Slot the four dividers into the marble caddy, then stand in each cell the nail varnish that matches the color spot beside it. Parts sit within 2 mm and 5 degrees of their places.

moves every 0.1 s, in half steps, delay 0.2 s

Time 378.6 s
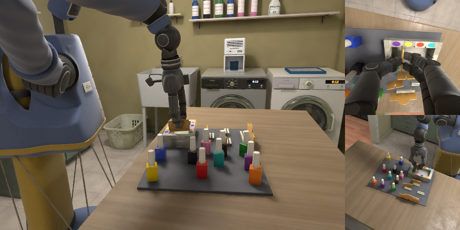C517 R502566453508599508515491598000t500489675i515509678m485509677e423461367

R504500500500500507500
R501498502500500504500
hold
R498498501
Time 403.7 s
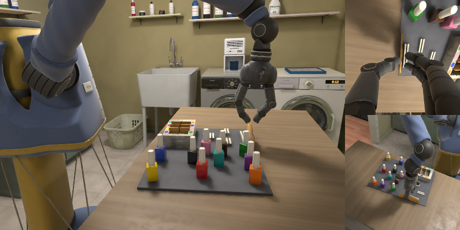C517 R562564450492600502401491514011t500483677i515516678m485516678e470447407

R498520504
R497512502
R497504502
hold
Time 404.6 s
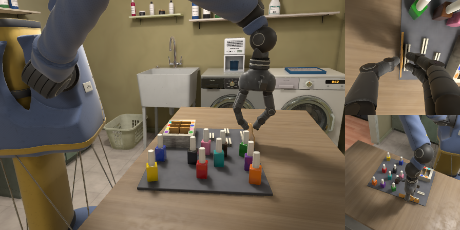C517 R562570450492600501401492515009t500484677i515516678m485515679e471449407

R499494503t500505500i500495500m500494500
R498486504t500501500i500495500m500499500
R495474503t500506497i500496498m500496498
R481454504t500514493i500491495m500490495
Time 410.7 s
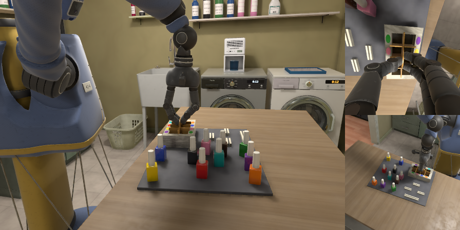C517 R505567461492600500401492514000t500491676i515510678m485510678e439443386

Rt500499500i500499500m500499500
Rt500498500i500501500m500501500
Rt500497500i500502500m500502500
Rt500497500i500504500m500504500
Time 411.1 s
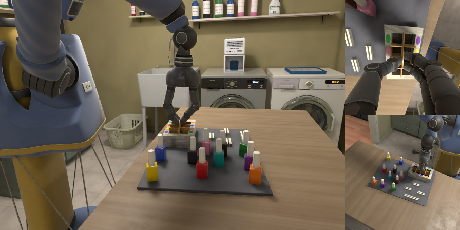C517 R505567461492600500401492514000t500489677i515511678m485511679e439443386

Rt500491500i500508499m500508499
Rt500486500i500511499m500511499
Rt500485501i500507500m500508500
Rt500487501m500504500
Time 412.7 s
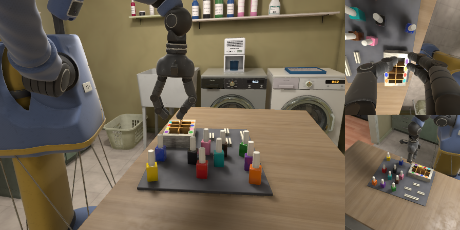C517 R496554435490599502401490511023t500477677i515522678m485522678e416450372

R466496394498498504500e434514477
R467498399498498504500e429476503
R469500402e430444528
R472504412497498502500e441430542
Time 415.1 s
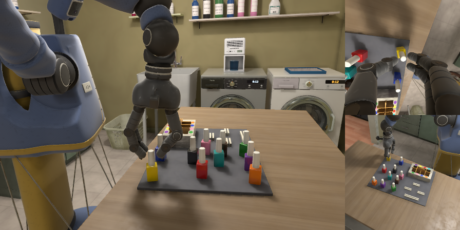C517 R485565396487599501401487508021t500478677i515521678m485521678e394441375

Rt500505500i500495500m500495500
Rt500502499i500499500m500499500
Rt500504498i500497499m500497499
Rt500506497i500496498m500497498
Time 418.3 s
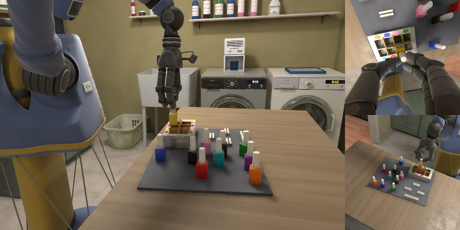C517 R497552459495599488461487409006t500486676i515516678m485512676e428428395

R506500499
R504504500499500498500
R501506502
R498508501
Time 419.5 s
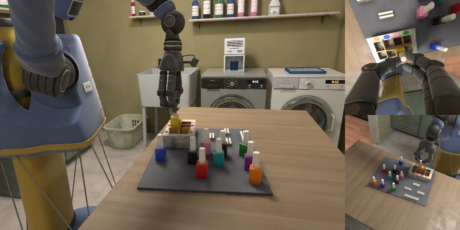C517 R498554459496599488461487409006t500486676i515516678m485512676e429429395

R498520504498502501500
R497524502i500493497m500499500
R497524502
R497520502
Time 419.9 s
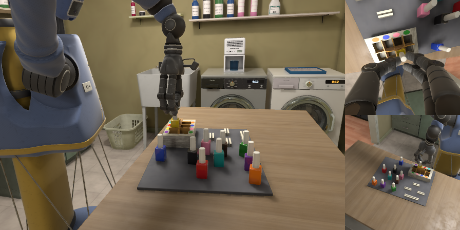C517 R498559459495599487460486410005t500486676i515516678m485512676e433430395

R497514502
R497510502
hold
R499498503
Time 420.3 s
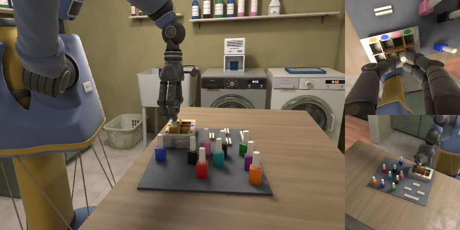C517 R498563459495599487459486410005t500486676i515516678m485511676e435432395

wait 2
R498500501t500503499i500495498
Rt500501500i500498500
R498502501t500499500i500501500m500501500
Rt500497500i500502500m500503500
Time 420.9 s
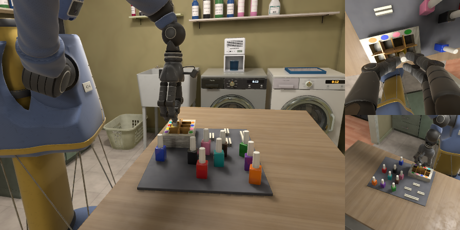C517 R498563459495599487459486410005t500486676i515516678m485511676e435432395

Rt500496500i500503500m500504500
R497502502t500496500i500503500
Rt500497500i500503500
Rt500497500i500501500m500503501
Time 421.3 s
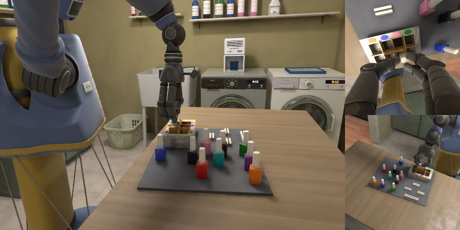C517 R498564459495599487459486410011t500483676i515519678m485514676e435432395

Rm500503501
Rm500503501
R499496503t500497500i500502500m500505501
R499486503
R498474501
R497458502e480496494
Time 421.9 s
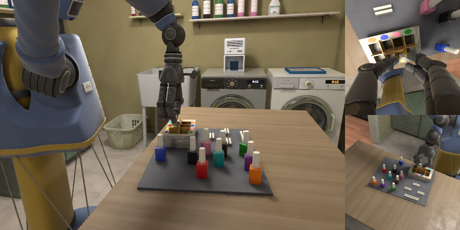C517 R498564459495599487459486410019t500479676i515520678m485519677e435432395

R498450501
R503458486500506500500
R508470467500512500500
R514482442500520500500
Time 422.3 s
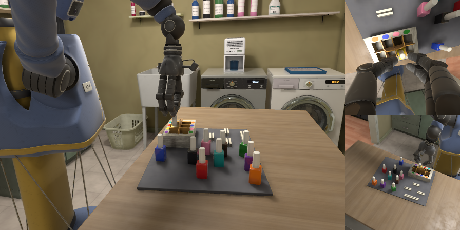C517 R498555458495599487459487410022t500477676i515522678m485521678e430430394

R522484421500526500500
R526490407500530500500
R527492402498532501500e473502486
R526496400498534501500e477498493
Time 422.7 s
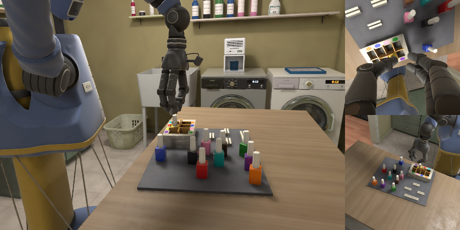C517 R502552444493599490446488417022t500477676i515522678m485521678e423433388

R528496399497534499500
R528502399497534499500e490506492
R527506397497534499500e494494506
R526506405497532499500
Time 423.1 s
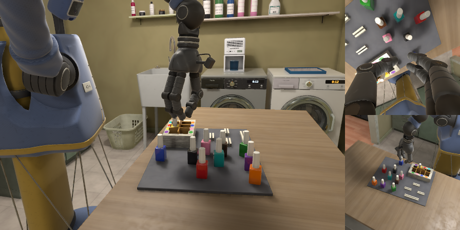C517 R508551423490599492427488433022t500477676i515522678m485521678e419434386

R525508410497530499500
R519514428497524499500
R514518445497518499500
R506518471497510499500
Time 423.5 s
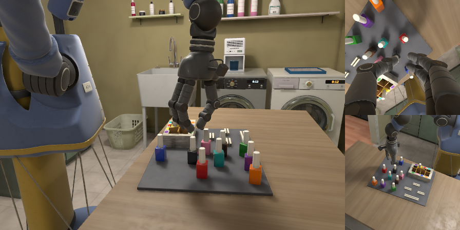C517 R513554403488599495414487451022t500477676i515522678m485521678e419436384

R501514490
R498508501
R499500503499500498500
hold
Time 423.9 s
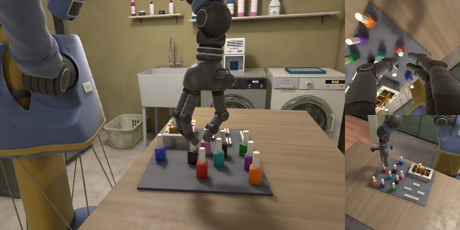C517 R515558397488599495411487457022t500477676i515522678m485521678e421438383

hold
R499506503
R502514503
R502526503
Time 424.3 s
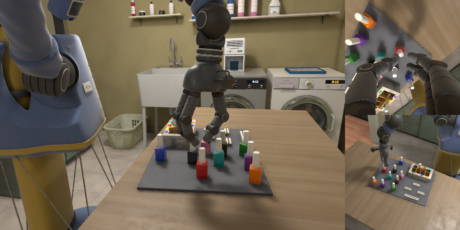C517 R515558397488599495411487457022t500477676i515522678m485521678e421438383

R499530503
R497524502
R497514502
hold
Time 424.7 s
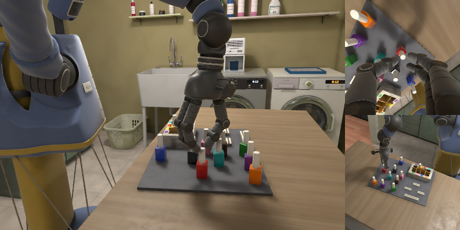C517 R515564397488599495411487457022t500477676i515522678m485521678e423441381

R499500503
hold
hold
Rt500503500i500496500m500497500
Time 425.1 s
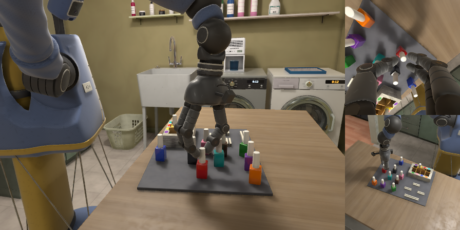C517 R515566397488599495411487457022t500477676i515522678m485521678e423441381

Rt500504500m500496500
Ri500496500
Rt500504500i500496500m500496500
Rt500504500i500496500m500496500
Rt500504500i500495500m500496500
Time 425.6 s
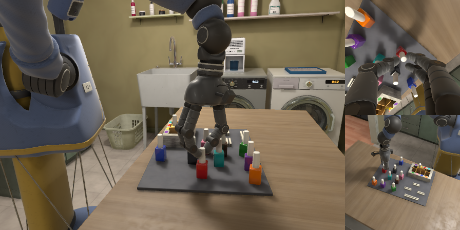C517 R515566397488599495411487457014t500481676i515518678m485517678e423441381

Rt500502499i500498499m500499499
Rt500504498i500497498m500498499
Ri500497498m500498499
R497494502t500504499i500496499
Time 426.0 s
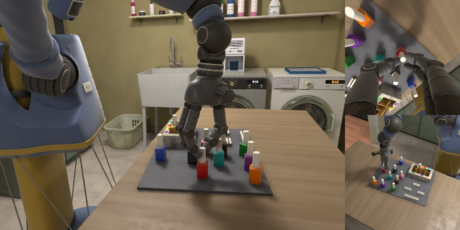C517 R515566397488599495411487457008t500484676i515516678m485514677e423441381

R497492502m500498500
R497482502
R498472504i500495499
R497448511t500504499m500499500
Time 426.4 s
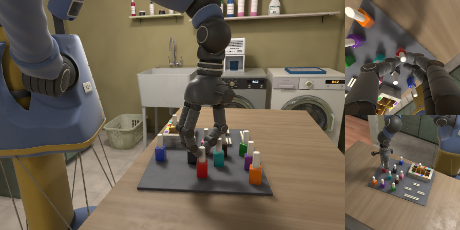C517 R515564397488599495411487457006t500485676i515516678m485512677e423441381

R493426523
R489414544i500494498
R484416566m500499500
R480426582498500501500
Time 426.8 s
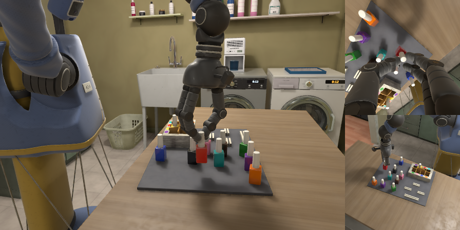C517 R514551402489599495411488457005t500485676i515516678m485511677e419434386

R478440591t500505498m500499500
R477454598e499478522
R474462604
R473474605
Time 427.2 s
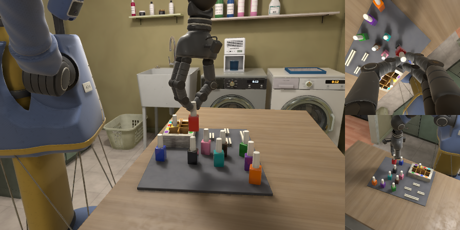C517 R510539420489599493411487457005t500486676i515515678m485510677e417426393

R473482610
R472490613
R473498610
R474510607
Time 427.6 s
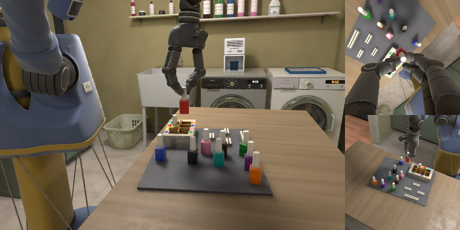C517 R505535443488599493411486457005t500486676i515515678m485510677e418421399

R473520603e546520495
R478534588e561542477
R484546566e558540479
R491556538e545532485
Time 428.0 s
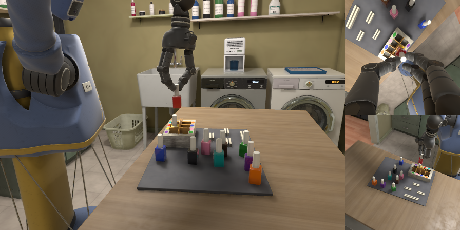C517 R501539464488599493411486457005t500486676i515515678m485510677e427423401

R494554518503500501500e534530482
R496544505
R498526501
R497512502
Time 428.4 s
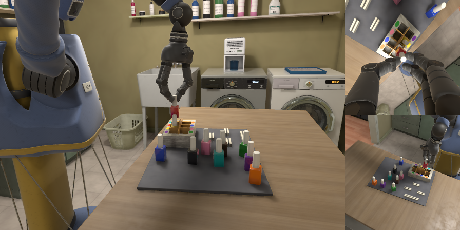C517 R500550468488599494411486456005t500486676i515515678m485510677e435428399

hold
Rt500504499
hold
hold
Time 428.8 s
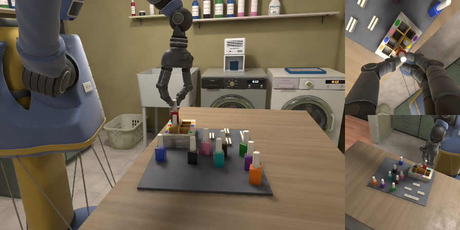C517 R499552468488599494411486457005t500486676i515515678m485510677e435429399

R503498501500502500500
R504500500500504500500t500503499
R503502501i500495498m500501500
R501504502t500502499
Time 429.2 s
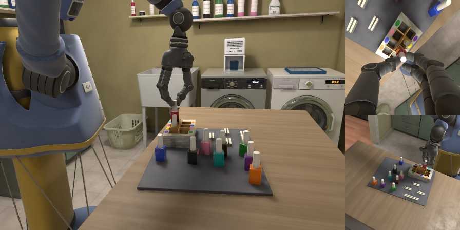C517 R500552468488599494410486458005t500486676i515515678m485510677e436429399

R499506503
R497508502
hold
R498500501t500504498i500494498m500499500
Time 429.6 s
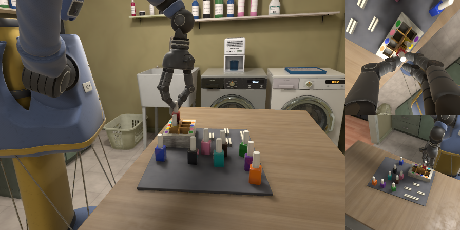C517 R500554468487599494410486458006t500485677i515515678m485511677e437430399

Rt500505498
hold
hold
R498504504501500497500e507518484
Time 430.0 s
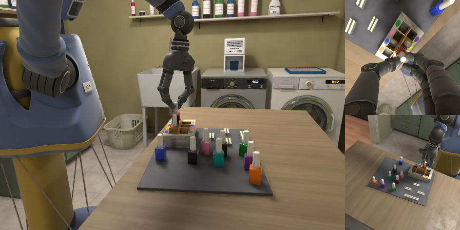C517 R501554468488599494410486458005t500485676i515515678m485510677e437430398

R498512504e515532475
R499522503e525542468
R499526503e525536476
R497524502
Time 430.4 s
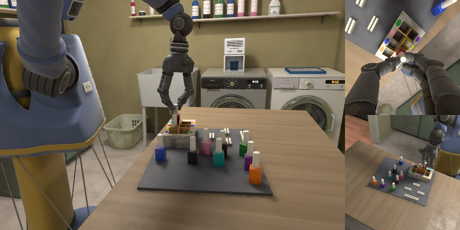C517 R501557468489599495410488458005t500485676i515515678m485510677e440435395

R495518503
R497514502
R498510501
R498504501t500504499
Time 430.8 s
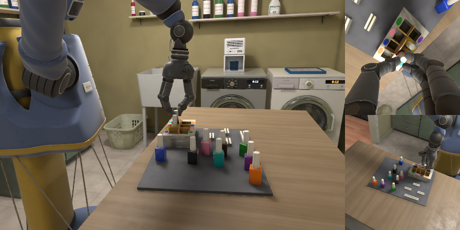C517 R500562468489599495410487458005t500485676i515515678m485510677e443438394

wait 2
R497500502t500503499i500496499
R498502501t500501500i500499500
R498502501t500499500i500501500m500501500
R497504502t500497500i500502500m500503500
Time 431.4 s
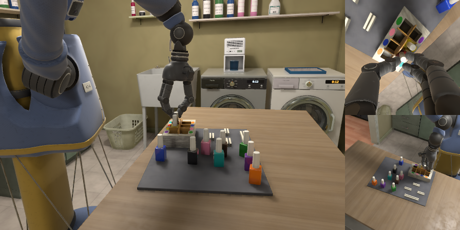C517 R501563468489599495410488458005t500486676i515516678m485510677e443438393

R497504502t500496500i500503500m500504500
Rt500495500i500504500m500505500
Rt500496500
Ri500501500m500504501
Rm500504501
